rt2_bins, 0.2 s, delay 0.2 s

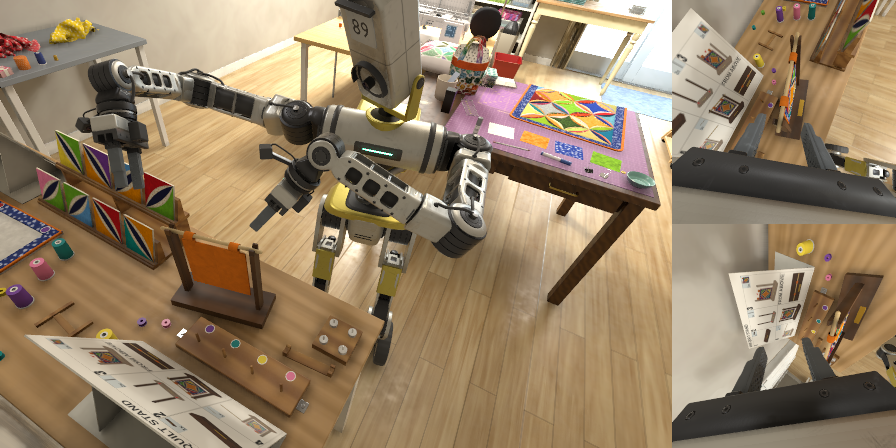R 411 -458 1188, 58 37 -73, -74 -12 -66, 50. L 366 -199 1129, 20 -57 -80, -97 0 -25, 50. Base. Camera 888 47 1659, -72 -12 -69, -24 97 8

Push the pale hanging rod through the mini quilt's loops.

1 128 128 128 128 128 128 140 128 128 128 128 128 128 139 128 128 128
